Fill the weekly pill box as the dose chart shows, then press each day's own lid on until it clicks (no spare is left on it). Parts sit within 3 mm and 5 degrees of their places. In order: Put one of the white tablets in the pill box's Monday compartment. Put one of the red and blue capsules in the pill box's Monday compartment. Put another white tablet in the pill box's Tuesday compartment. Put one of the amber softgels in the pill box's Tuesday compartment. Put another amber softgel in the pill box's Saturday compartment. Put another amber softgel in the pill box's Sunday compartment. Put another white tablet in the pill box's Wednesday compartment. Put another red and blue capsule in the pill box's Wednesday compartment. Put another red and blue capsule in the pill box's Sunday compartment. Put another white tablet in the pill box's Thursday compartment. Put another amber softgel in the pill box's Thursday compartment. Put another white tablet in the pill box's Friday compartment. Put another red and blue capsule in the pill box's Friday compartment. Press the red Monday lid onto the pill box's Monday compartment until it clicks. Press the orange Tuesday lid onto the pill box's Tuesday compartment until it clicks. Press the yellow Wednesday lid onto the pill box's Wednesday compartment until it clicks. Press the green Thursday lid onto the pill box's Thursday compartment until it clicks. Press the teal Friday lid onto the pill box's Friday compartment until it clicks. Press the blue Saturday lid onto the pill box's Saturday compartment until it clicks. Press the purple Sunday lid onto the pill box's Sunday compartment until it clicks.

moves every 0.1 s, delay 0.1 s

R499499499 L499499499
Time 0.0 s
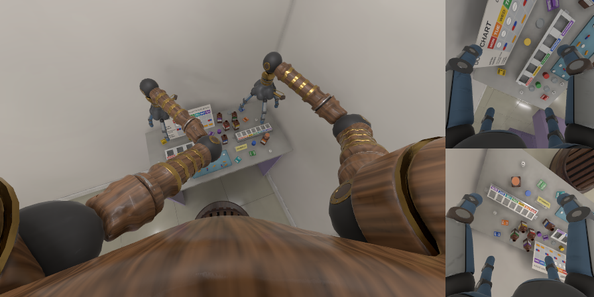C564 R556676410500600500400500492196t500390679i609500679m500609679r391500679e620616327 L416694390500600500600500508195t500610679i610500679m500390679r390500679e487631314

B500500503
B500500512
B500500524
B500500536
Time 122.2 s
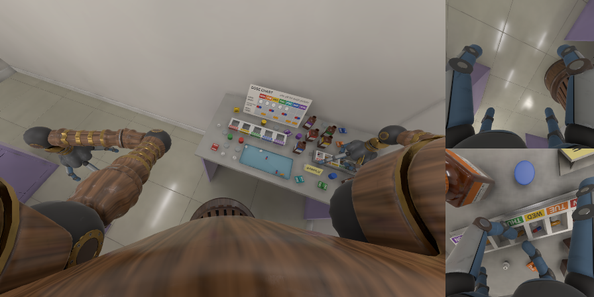C563 R676701331500600499491501600021t500480663i642500661m500520662r359500662e672558257 L331691322500600500567500574195t500610679i610500679m500390679r390500679e433635325

Ri503500497r496500497
hold
Ri503500497
hold
R498497499
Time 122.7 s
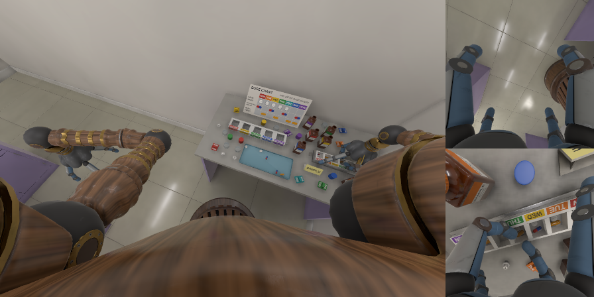C563 R676701331500600499491501600021t500480663i642500661m500520662r354500658e672558257 L331691322500600500567500574195t500610679i610500679m500390679r390500679e433635325

R493492500i505500496
R486485501501502499500e499485504
R472481502501504498500i502500498
R459479503500506497500
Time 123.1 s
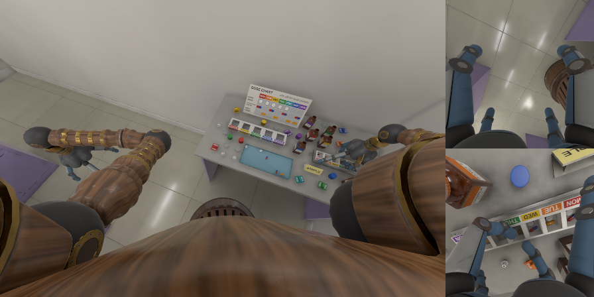C563 R673698332501600500492500600021t500480663i646500658m500520662r354500658e672555257 L331690322500600500567500574195t500610679i610500679m500390679r390500679e433635325

R451479504500507497500
R449480505500507497500e497485519
R448481504499507497500e497488522
R448482504499507497500e496492525
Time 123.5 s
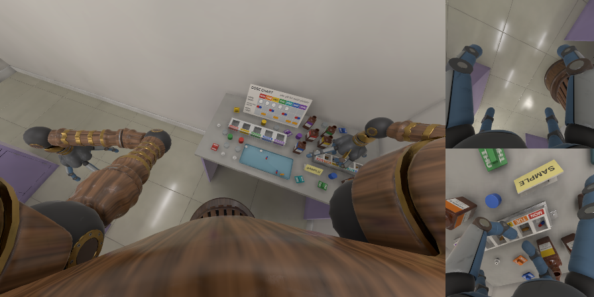C563 R654690334506600500502500600021t500480663i646500658m500520662r354500658e671547262 L331691322500600500567500574195t500610679i610500679m500390679r390500679e434636325

R448484505499507497500
R447484505500507497500
R447485504500508497500e493504533
R447487505499508497500
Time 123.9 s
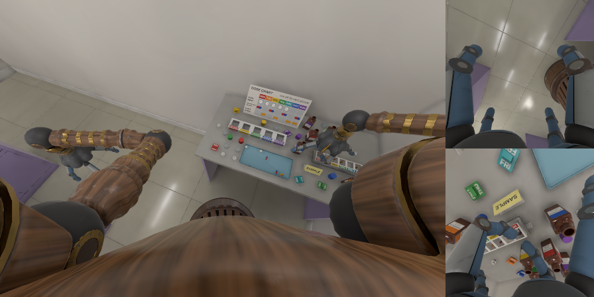C563 R631683336511599499513500599021t500480663i646500658m500520662r354500658e670545272 L331691322500600500567500574195t500610679i610500679m500390679r390500679e434636324

R447497505499507497500
R447508505499507497500
R452517504499507497500e484534548
R458520503499506498500e482532545
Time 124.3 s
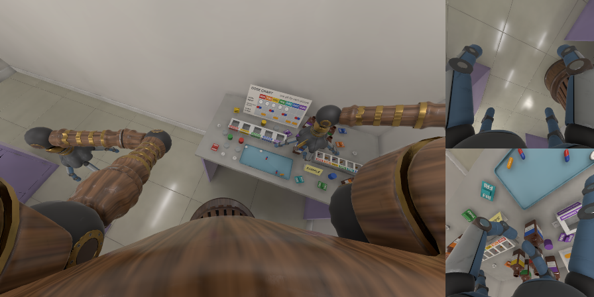C563 R608682339516599496525500597021t500480663i646500658m500520662r354500658e666553290 L332691322500600500567500574195t500610679i610500679m500390679r390500679e434636324

R472518502499504498500
R485514500
R494508499
R498503499
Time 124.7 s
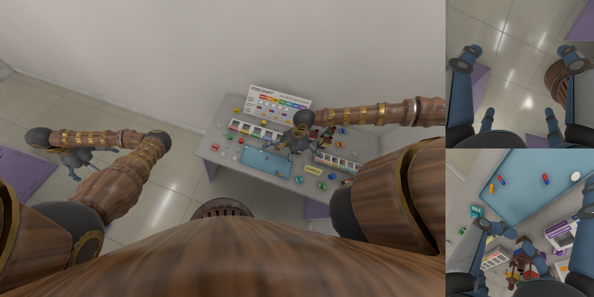C564 R596690339519598493531501595021t500480663i646500658m500520662r354500658e660564303 L332692321500600500567500574195t500610679i610500679m500390679r390500679e434636324

hold
hold
hold
R499507499
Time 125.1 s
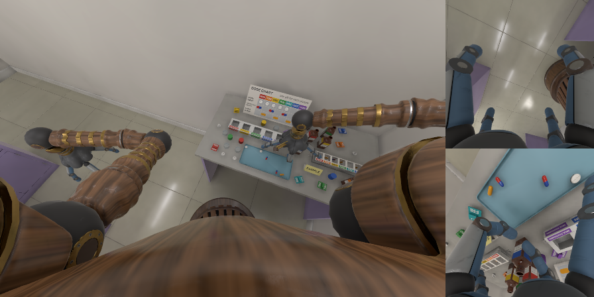C563 R595691340518598494531500595021t500480663i646500658m500520662r354500658e660565303 L332692322500600500567500574195t500610679i610500679m500390679r390500679e434636324

R499515498
R500519498
R500518499
R500514499
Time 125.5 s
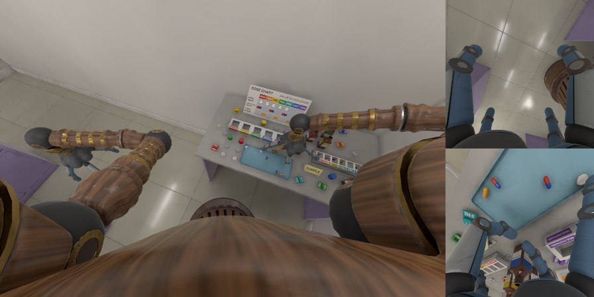C563 R595698339518598493531501595021t500480663i646500658m500520662r354500658e659570304 L332692322500600500567500574195t500610679i610500679m500390679r390500679e434636324

R501509498
hold
R501500498
R499500495
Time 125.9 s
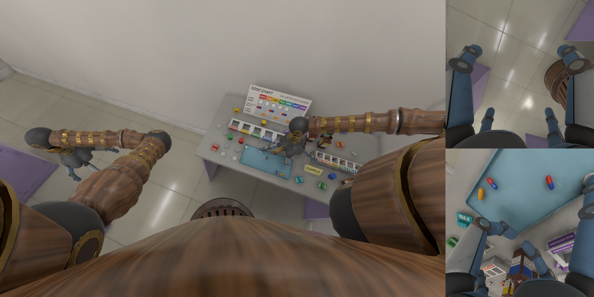C563 R596701339518598494531500595021t500480663i647500657m500520662r354500658e659573303 L332692322500600500567500574195t500610679i610500679m500390679r390500679e434636324

R498500490e499500502
R498499487e500498501
R498499487
R497500486i498500502
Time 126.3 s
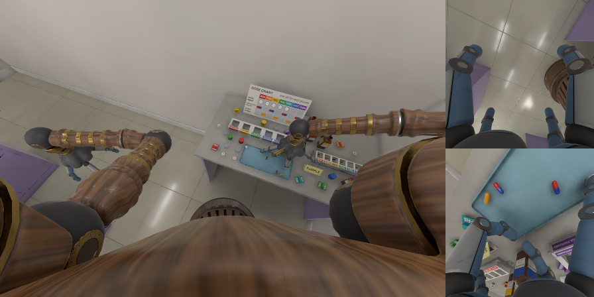C563 R595701335518598494531500595021t500480663i647500657m500520662r354500658e660573302 L332691322500600500567500574195t500610679i610500679m500390679r390500679e434636324

R497500485
R497499485
R497499486
R498500489i499499500
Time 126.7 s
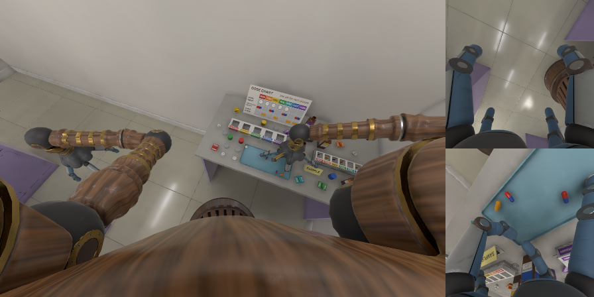C563 R594701329518598494531500595021t500480663i646500657m500520662r354500658e661574300 L332691322500600500567500574195t500610679i610500679m500390679r390500679e434636324

R498499491i500499500
R499494494i499499501
R499489498
R499487499i499500501
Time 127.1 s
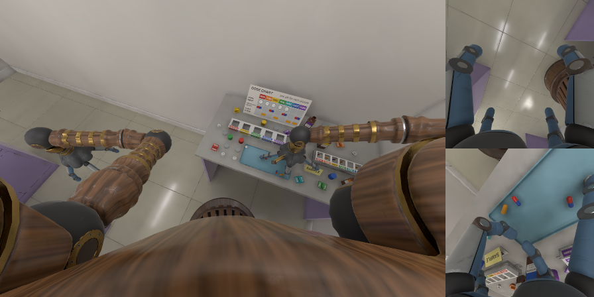C563 R593700327518598494531500595021t500480663i646499657m500520662r354500658e661574298 L332691322500600500567500574195t500610679i610500679m500390679r390500679e434636324

R500489499e500490503
R500493499
hold
hold
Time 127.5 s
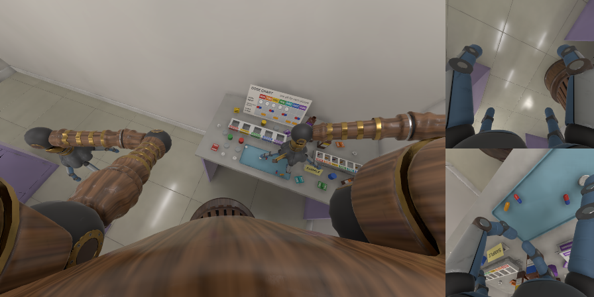C563 R593696326518598494531500595021t500480663i646499658m500520662r354500658e662570299 L332691322500600500567500574195t500610679i610500679m500390679r390500679e434636324

hold
R494494501500497501500t500498500m500503500
R486489504501492502500
R473489508501484504500t500498500
R461492512501477506500e485496529
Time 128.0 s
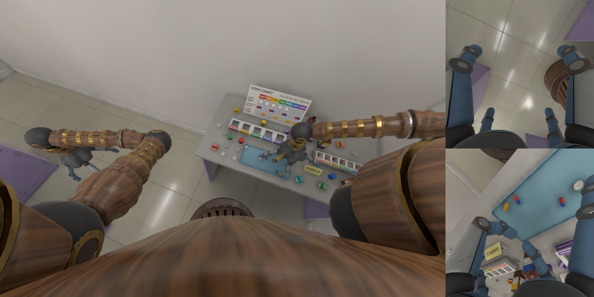C563 R591694328517598495525500597024t500478663i646499658m500522662r354500658e661569300 L331691322500600500567500574195t500610679i610500679m500390679r390500679e434636324

R454495515501473507500e480498535
R452497516500472508500e476500536
R454500514499473508500e476500534
R459503513498475507500e477501531
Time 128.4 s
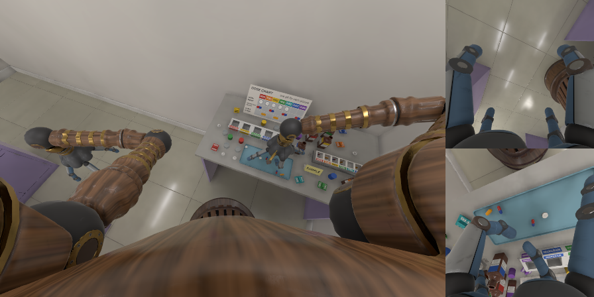C563 R572692334508600501487501599026t500477663i646499658m500523662r354500658e653568314 L332691322500600500567500574195t500610679i610500679m500390679r390500679e434636324

R472507509499483505500e483505521
R485509504500492503500e491506511
R495506500500497502500e495506504
R499502499
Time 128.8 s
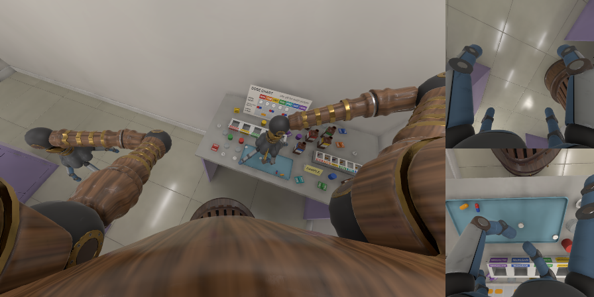C564 R559695338501600500461501592026t500477663i646499658m500523662r354500658e646569324 L332692321500600500567500574195t500610679i610500679m500390679r390500679e435636324

hold
R500499499500500500500
hold
hold
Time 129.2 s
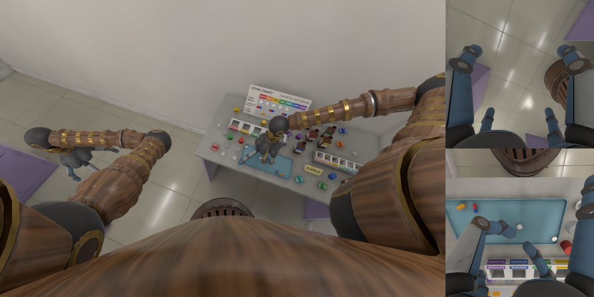C563 R558695338500600500460500592026t500477663i646499658m500523662r354500658e645569324 L332691321500600500567500574195t500610679i610500679m500390679r390500679e434636324

R500509499
R500519498
R500525498
R499526498
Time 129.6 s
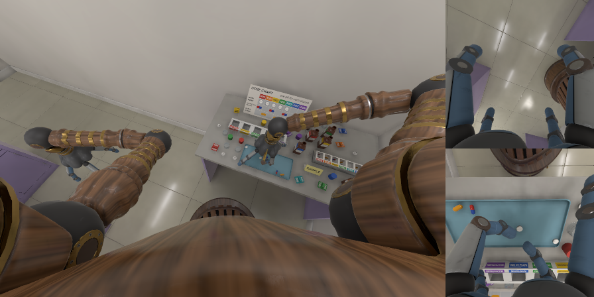C563 R558699338500600499460501592026t500477663i646499658m500523662r354500658e645573324 L332691322500600500567500574195t500610679i610500679m500390679r390500679e434636324

R499520499
R500511499e497507502
R500504499e497501503
hold
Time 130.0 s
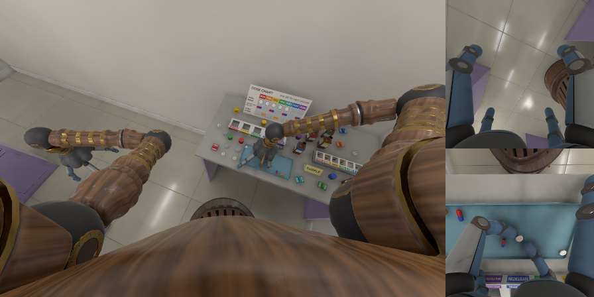C563 R558708338500600499460501592026t500477663i646499658m500523662r354500658e643580324 L332691321500600500567500574195t500610679i610500679m500390679r390500679e434636324

Rm500500501
Rt500502501m500498501
Rt500505501m500496501
Rt500505500m500495500
Rt500505500m500495500
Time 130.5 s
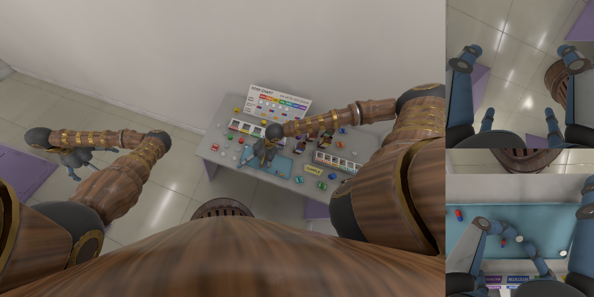C563 R558708338500600500460500592023t500479663i646499658m500522663r354500658e643580324 L332692322500600500567500574195t500610679i610500679m500390679r390500679e434636324

Rt500505500m500495500
Rt500505500m500495500
Rt500505500m500495500
Rt500501499m500498499r501500501
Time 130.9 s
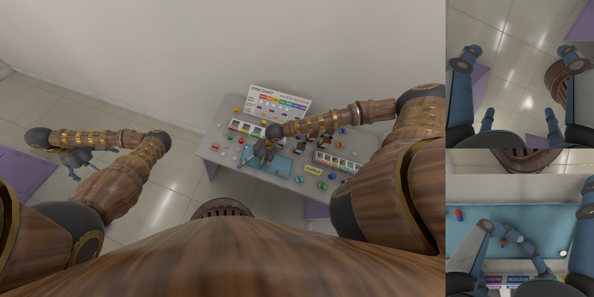C563 R558708338500600500460500592011t500486663i646499658m500516663r354500658e643580324 L332691322500600500567500574195t500610679i610500679m500390679r390500679e434636324

Rt500501498i497501503m500497497r504500503
R500497499i495501504r505500504
R500492499i494500505r506500505
R500484499i495500504m500498499r508500506
R500479499t500502499i494500505r508500506
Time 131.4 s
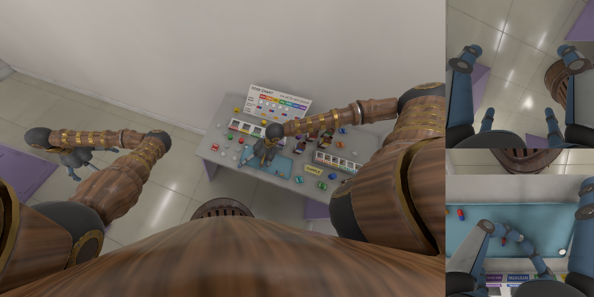C563 R558707338500600500460500592010t500486662i641500662m500515662r359500662e644579324 L332691321500600500567500574195t500610679i610500679m500390679r390500679e434636324

R500480499
R500485499i497500502r504500502
R500492499i501500499
R500497499i501500499r501500501
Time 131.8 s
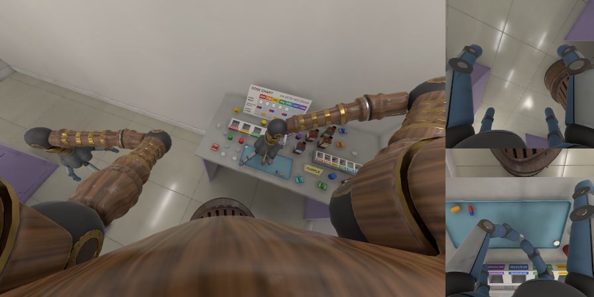C563 R558699338500600500460500592010t500486662i635500667m500515662r367500668e645573324 L332691322500600500567500574195t500610679i610500679m500390679r390500679e434636324

Ri498500501
hold
R501499499
R507493498i498500501
R515486496e508482492
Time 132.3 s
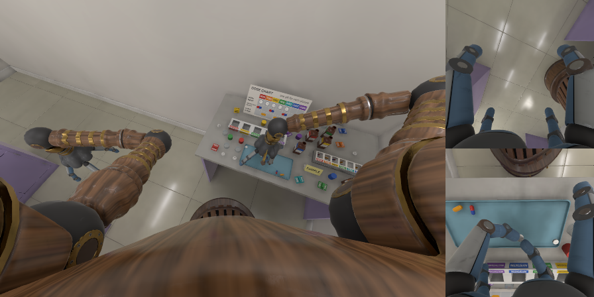C563 R558698338500600499460501592010t500486662i633500667m500515662r368500668e645572323 L332691321500600500567500574195t500610679i610500679m500390679r390500679e434636324

R525477493500501500500e516470483
R533470490e521462473 Le500500500
R537466489500501500500e522455468
R540466489500502500500
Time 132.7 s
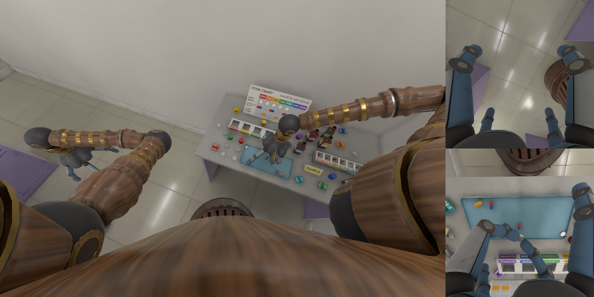C564 R568689335500600500461500592010t500486662i632500668m500515662r368500669e653560315 L332691321500600500567500574195t500610679i610500679m500390679r390500679e434636324

R544474489
R547483489500502500500
R550491488e513469458
R552496488500502500500e510476459
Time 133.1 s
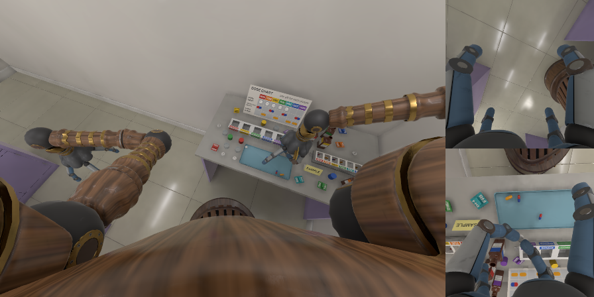C563 R587678331500600500463500593010t500486662i632500668m500515662r368500669e662543296 L332692322500600500567500574195t500610679i610500679m500390679r390500679e434636324

R552499488e516495447
R552499489500502499500e520512436
R553499488500503499500e513507444
R553500489e504492462
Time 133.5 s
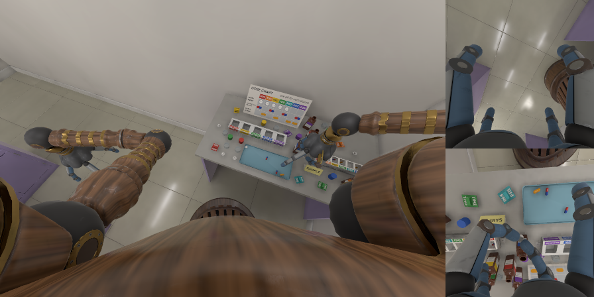C563 R610676326500600500465500594010t500486662i632500668m500515662r368500669e669538272 L332691322500600500567500574195t500610679i610500679m500390679r390500679e434636324

R552500491500502499500
R552500492500503499500
R552501492500503500500
R553502492500502500500e499495482
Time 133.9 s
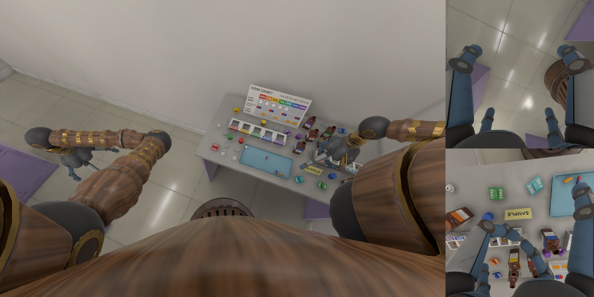C563 R634677323500600500469500595010t500486662i632500668m500515662r368500669e670534256 L331691322500600500567500574195t500610679i610500679m500390679r390500679e434636324

R553503493500503499500e500499486
R553504496500503499500e501505488
R552506498500503500500e502510491
R551510500500504499500e503514496
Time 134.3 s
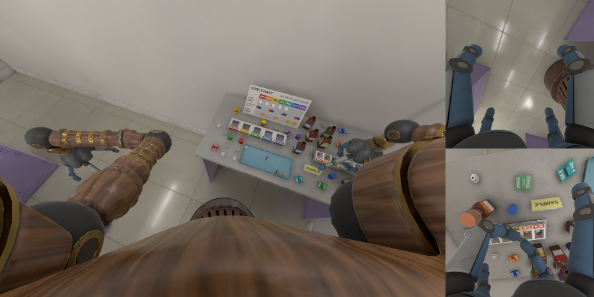C563 R658678321500600499473501596010t500486662i632500668m500515662r368500669e669534248 L331691322500600500567500574195t500610679i610500679m500390679r390500679e434636325

R545519503501504499500e505524501
R537530505501503499500e506532508
R529538507500503499500
R521539508500503499500
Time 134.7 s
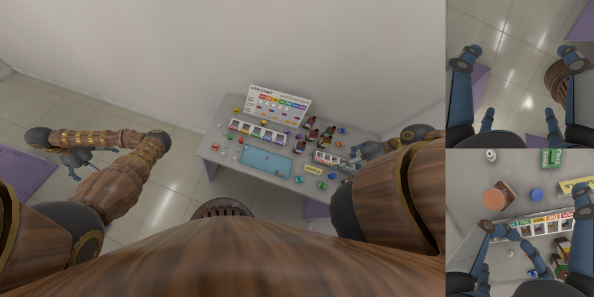C563 R678687322499600500478500597010t500486662i632500668m500515662r368500669e671544247 L331691322500600500567500574195t500610679i610500679m500390679r390500679e434636325

R512531506
R505521503t500501499
R501509500t500501500m500499500
R499502499t500499500m500501500
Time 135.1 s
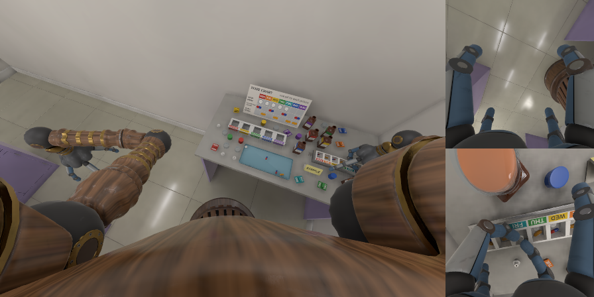C563 R684701325499600499480501598010t500486662i632500668m500515662r368500669e672557251 L331691322500600500567500574195t500610679i610500679m500390679r390500679e433636324

Rt500498500m500502500
Rt500497500m500503500
Rt500493500i507500495m500506500r493500495
Ri510500493r490500492
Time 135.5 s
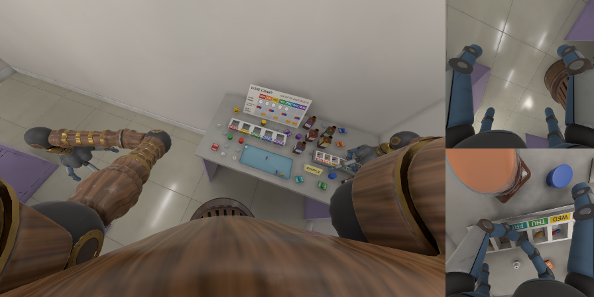C563 R685702325500600500480500598013t500485662i632500668m500517662r368500669e673558251 L331691322500600500567500574195t500610679i610500679m500390679r390500679e434636325

Ri511500492r489500492
Ri508500494m500501501r492500494
Rr495500496
Ri502500498
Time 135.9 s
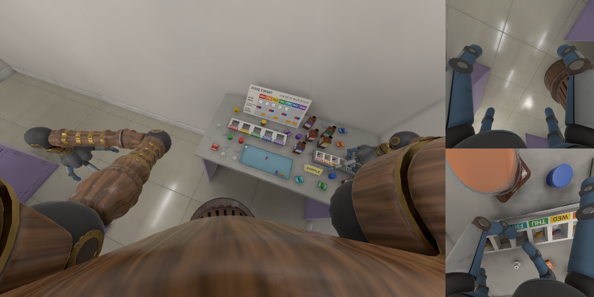C563 R685702325500600500480500598024t500479663i645500659m500522663r355500659e673558251 L331691322500600500567500574195t500610679i610500679m500390679r390500679e433636324

Rr499500499
Ri501500499
R498497499t500497501i504500497m500503500
R496490499e500491503
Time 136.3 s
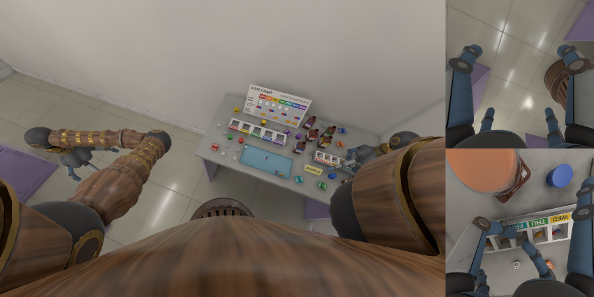C563 R685702325500600500480500598024t500479663i643500660m500522663r355500659e673558251 L331691322500600500567500574195t500610679i610500679m500390679r390500679e433636324

R492481500t500498500i502500498m500502500r498500498e499483502 Le501499500
R483470501e498474501
R473464502
R463466504
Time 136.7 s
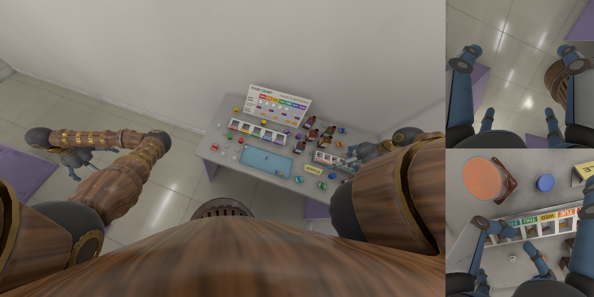C563 R679693325500600500480500598028t500476663i646500657m500524663r356500659e672551251 L331691322500600500567500574195t500610679i610500679m500390679r390500679e433636324

R454477505
R449486505e497484515
R448490506r497500497e497487520
R447492506500499500500
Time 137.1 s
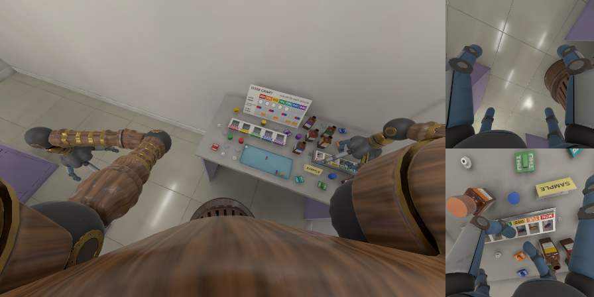C563 R660684328500600500480500598028t500476663i646500657m500524663r356500660e671540254 L331691322500600500567500574195t500610679i610500679m500390679r390500679e434636325

R447492505
R446493505
R446494505500499501500e498503525
R446495505e497504529
